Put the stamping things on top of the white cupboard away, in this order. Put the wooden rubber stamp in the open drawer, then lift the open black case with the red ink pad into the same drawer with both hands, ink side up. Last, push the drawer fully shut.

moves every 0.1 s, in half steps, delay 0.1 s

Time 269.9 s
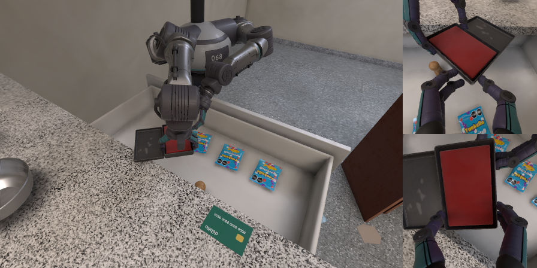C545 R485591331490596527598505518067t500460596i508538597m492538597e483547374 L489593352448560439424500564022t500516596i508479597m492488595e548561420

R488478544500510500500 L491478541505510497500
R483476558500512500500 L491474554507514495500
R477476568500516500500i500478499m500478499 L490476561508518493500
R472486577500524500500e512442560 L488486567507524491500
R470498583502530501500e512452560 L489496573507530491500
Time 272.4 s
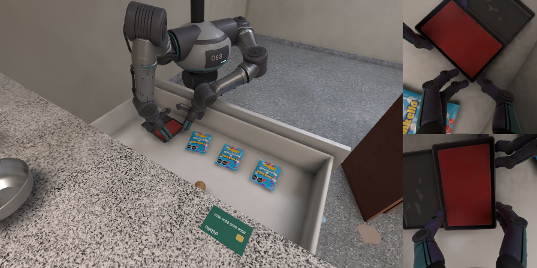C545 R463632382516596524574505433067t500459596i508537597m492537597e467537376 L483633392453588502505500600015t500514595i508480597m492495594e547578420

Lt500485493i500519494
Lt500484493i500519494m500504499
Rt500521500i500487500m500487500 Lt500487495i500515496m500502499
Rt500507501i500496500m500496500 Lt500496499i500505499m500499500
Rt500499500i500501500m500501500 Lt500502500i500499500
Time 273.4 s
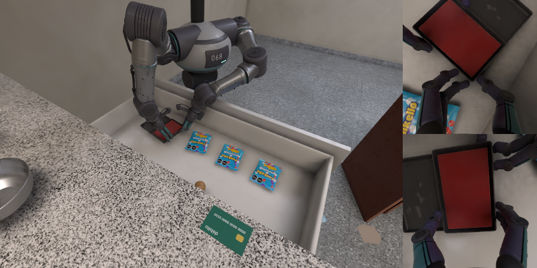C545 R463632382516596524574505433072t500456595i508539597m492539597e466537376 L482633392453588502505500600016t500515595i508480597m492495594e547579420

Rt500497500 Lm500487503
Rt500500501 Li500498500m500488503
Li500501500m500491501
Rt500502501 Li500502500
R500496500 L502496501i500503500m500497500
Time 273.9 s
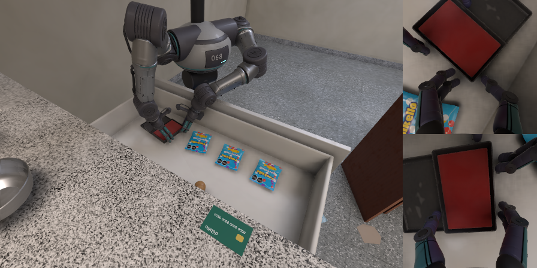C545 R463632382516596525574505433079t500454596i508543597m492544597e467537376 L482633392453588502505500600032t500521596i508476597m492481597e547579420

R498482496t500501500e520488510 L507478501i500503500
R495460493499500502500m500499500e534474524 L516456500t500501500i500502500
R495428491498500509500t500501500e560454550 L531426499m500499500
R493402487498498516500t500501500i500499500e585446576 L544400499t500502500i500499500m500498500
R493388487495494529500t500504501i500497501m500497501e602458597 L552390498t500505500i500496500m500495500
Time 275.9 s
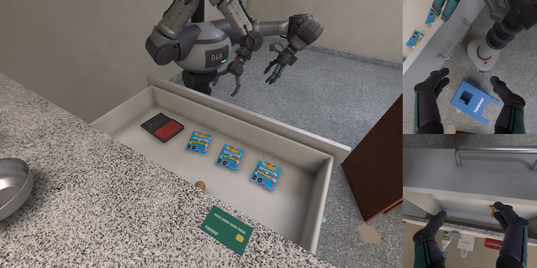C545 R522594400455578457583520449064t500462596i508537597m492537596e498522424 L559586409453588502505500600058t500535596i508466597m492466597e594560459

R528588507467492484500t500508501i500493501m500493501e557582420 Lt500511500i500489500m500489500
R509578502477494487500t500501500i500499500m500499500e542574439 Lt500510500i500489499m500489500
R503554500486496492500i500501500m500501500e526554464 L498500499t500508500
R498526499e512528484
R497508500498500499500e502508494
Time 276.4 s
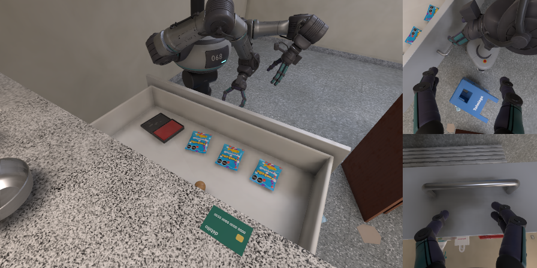C545 R528612401465571439587500451059t500464596i508535597m492535597e511540407 L562585410453588502505500600083t500549596i508452597m492451597e595560461

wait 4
R498498499
hold
hold
hold
R495500493
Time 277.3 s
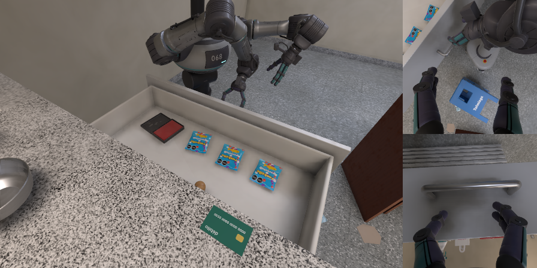C545 R528612401465571438587500451061t500463596i508536597m492536597e511541406 L562585410453588502505500600083t500550596i508451597m492451597e595560461

R491500485e494500482
R486498476e490500474
R479498468
R472500458
R467500449499500502500
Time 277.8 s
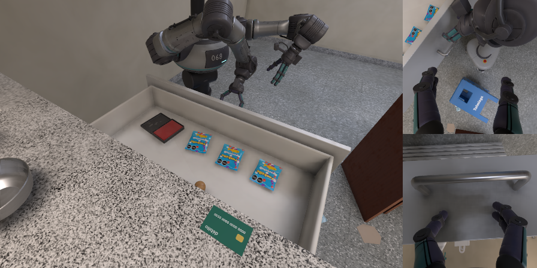C545 R525612396465571438587500451061t500463596i508536597m492536597e509540402 L562585410453588502505500600083t500550596i508451597m492451597e595560461

R462500438
R459500435497502500500e467490464
R459500435e466492463
R459500435499500502500e465492467
R461500436499500502500e465492470
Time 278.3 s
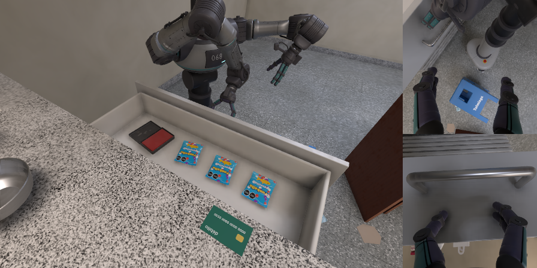C545 R515612381465570437587500451061t500463596i508536597m492536596e501537394 L562585410453588502505500600083t500550596i508451597m492451597e595560461

R460500438497502500500m500501501e464494472
R459500435497502500500e464496474
R459498435e463496476
R461498436497500500500e464498474
R461500436496500502500e466502476
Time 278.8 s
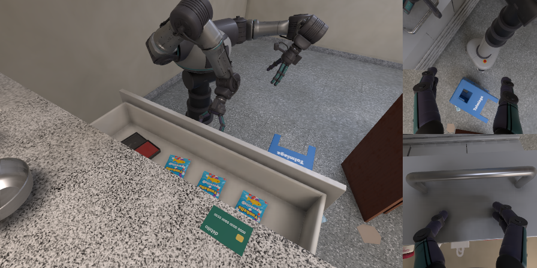C545 R504612364464568437587500451061t500464596i508536597m492536597e491535386 L562585410453588502505500600083t500550596i508451597m492451597e595560461

R460500438
R460500438
R461500436497502500500
R461500436
R459500435499500502500m500499500
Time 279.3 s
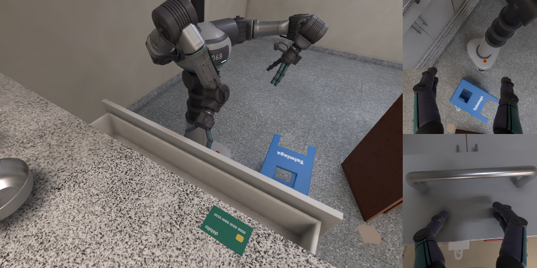C545 R494612347463567435587500451062t500464596i508536597m492537597e482535381 L562585410453588502505500600083t500550596i508451597m492451597e595560461

R459500435498500503500e465512480
R461500436
R461500439497502500500
R468498450
R475498460
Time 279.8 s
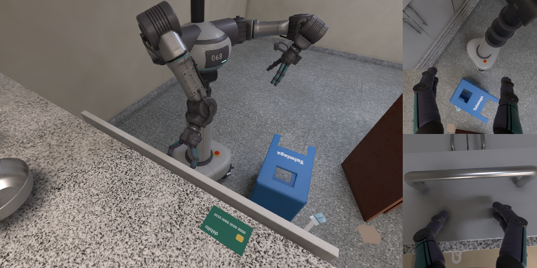C545 R484612332462565434587501451062t500464596i508536597m492537597e473538376 L562585410453588502505500600083t500550596i508451597m492451597e595560461

R481500470
R484500475
R486498479m500498501
R486498479
R490500484
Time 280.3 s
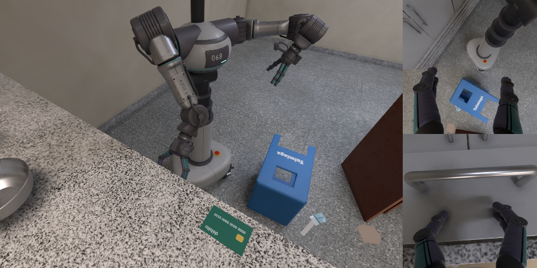C545 R478612322462565434587501451062t500464596i508536597m492537597e470540374 L562585410453588502505500600083t500550596i508451597m492451597e595560461

R493500489
hold
R498500496
Rm500497500
hold
R498500499
R505498509
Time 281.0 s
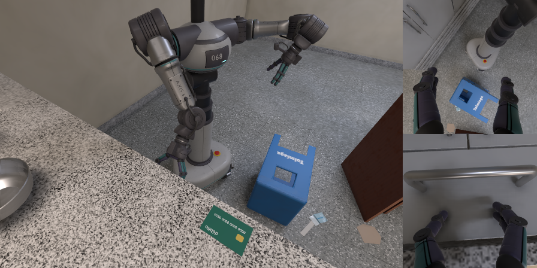C545 R476612320463565433587501451061t500464596i508536597m492536597e469540374 L562585410453588502505500600083t500550596i508451597m492451597e595560461

R514494524t500498500i500502500m500499501
R526484541t500497500i500503500m500503500e507482513
R532474550t500498500i500502500m500503500
R525470543t500496500i500504500m500505500
R519468530t500499500i500501500m500502500
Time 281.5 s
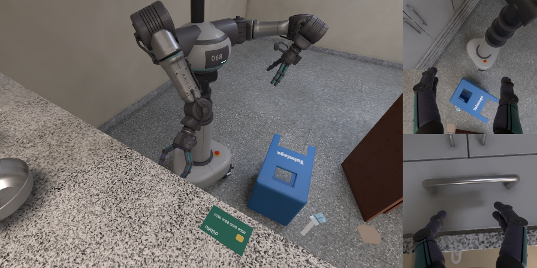C545 R481608327462564434587500451065t500461596i508538597m492537597e471537377 L562585410453588502505500600083t500550596i508451597m492451597e595560461

R516466522t500496500i500504500m500505500
R511468519t500499500i500501500m500501500
R507476513t500496500i500504500m500504500
R505484509t500494500i500507500m500506500
R503492505t500492500i500508500m500508500
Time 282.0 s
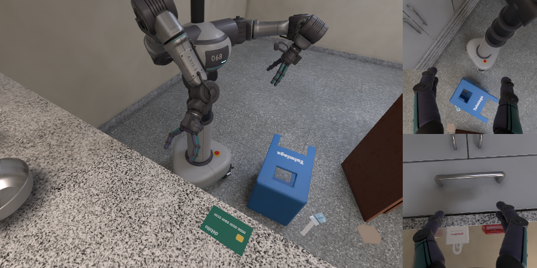C545 R485600333462565434587500450072t500458596i508541597m492541597e471530382 L562585410453588502505500600083t500550596i508451597m492451597e595560461

hold
hold
hold
hold
hold
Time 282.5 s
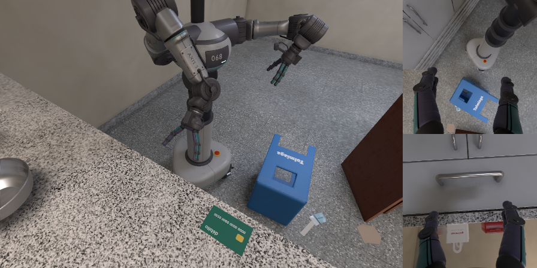C545 R486599334462565434587500450083t500450596i508549597m492549597e471530383 L562585410453588502505500600083t500550596i508451597m492451597e595560461

hold
R500498500
hold
hold
hold
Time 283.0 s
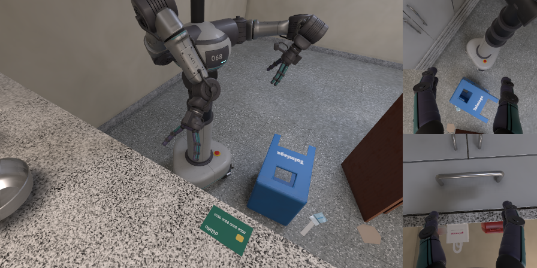C545 R486599334462565434587500450083t500450596i508549597m492549597e471530383 L562585410453588502505500600083t500550596i508451597m492451597e595560461

done
